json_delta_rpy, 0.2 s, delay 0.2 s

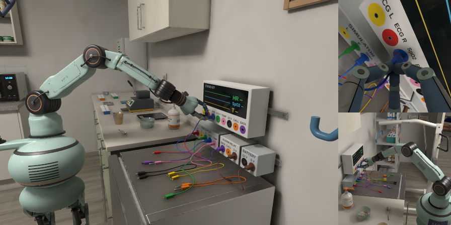R -361 -737 216, 0 -84 -54, -86 -28 43, 3, tips 0 -10 146, 5 3 144, -11 6 145. Base. Camera -1229 -205 483, 90 -35 -24, -37 -93 0

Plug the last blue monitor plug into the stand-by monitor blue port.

{"arm": {"position": {"x": 0.3, "y": -5.3, "z": -0.8}, "grip": 0.00}}
